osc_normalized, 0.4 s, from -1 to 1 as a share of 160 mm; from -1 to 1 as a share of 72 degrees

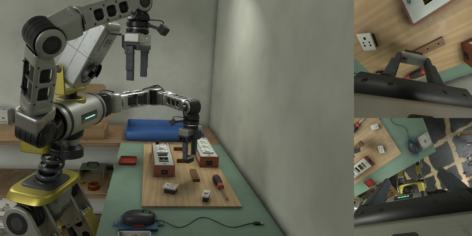R 323 -110 1291, 0 0 -100, 0 -100 0, 110. L 430 281 926, 1 0 -100, 40 91 0, 53. Base. Camera 660 -1086 1390, -20 95 -22, 97 22 5

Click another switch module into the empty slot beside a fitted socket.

[0.000, 0.000, 0.000, 0.000, 0.000, 0.000, -1.00, -0.446, 0.373, 0.000, -0.002, 0.006, -0.317, 0.22, 0.000, 0.000, 0.000]
